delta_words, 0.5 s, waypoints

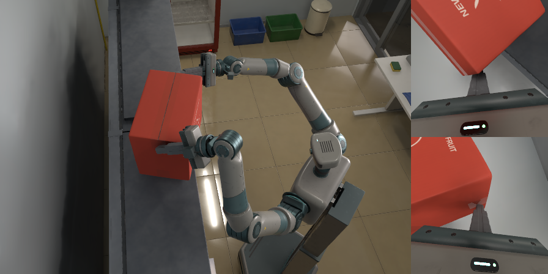R -98 980 960, -87 -23 -44, -1 -87 49, 0. L -135 981 621, -82 51 26, 31 77 -55, 0. Camera 2930, 1 82 57, 100 -1 0

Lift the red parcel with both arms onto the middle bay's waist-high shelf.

R right 73 up 4 away 100 tipaway 1 ccw 3 tipright 1 L right 95 up 5 away 132 tipaway 2 tipleft 3
